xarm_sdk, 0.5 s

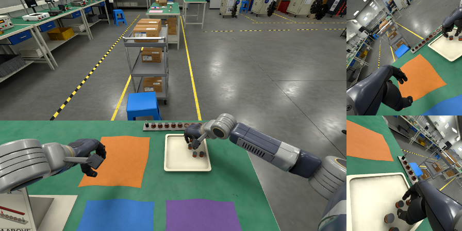R 537 -83 34, 0 1 -100, 77 64 0, 15, tips 15 26 124, 15 68 125, 6 43 74, -10 40 66, -22 39 60. L 357 241 173, 0 0 -100, -100 0 0, 42, tips 15 -18 125, 23 -75 125, 6 -75 125, -10 -40 66, -21 -39 60. Base. Head 0 43. Camera 116 1 611, 73 0 -68, 0 -100 0
right.set_servo_cartesian([536.9, -82.6, 34.3, 179.7, -0.2, 129.9])
right.set_gripper_position(133)
right.move_thumb(14.7, 25.6, 124.2)
right.move_index(14.7, 68.1, 125.4)
right.move_middle(5.9, 43.2, 73.8)
right.move_ring(-9.6, 40.5, 65.8)
right.move_little(-21.7, 38.7, 59.8)
left.set_servo_cartesian([357.3, 241.0, 172.7, -179.9, 0.0, -89.7])
left.set_gripper_position(369)
left.move_thumb(15.4, -18.3, 124.6)
left.move_index(23.5, -75.0, 125.4)
left.move_middle(6.3, -75.1, 125.3)
left.move_ring(-9.8, -40.0, 65.9)
left.move_little(-21.4, -38.8, 59.8)
base.move(0.0, 0.0, 0.0)
head.move(0.0, 42.9)

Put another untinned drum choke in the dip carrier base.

right.set_servo_cartesian([536.1, -82.0, 22.4, 179.8, -0.2, 129.9])
right.set_gripper_position(130)
right.move_thumb(14.7, 25.8, 124.2)
right.move_index(14.5, 67.6, 125.3)
right.move_middle(5.7, 43.5, 74.2)
right.move_ring(-9.7, 40.6, 65.7)
right.move_little(-21.5, 38.7, 59.8)
left.set_servo_cartesian([357.3, 241.3, 172.6, -179.8, 0.0, -89.7])
left.set_gripper_position(368)
left.move_thumb(15.3, -18.4, 124.6)
left.move_index(23.5, -74.9, 125.4)
left.move_middle(6.3, -74.7, 125.3)
left.move_ring(-9.9, -39.9, 65.8)
left.move_little(-21.2, -38.8, 59.8)
head.move(0.1, 43.0)
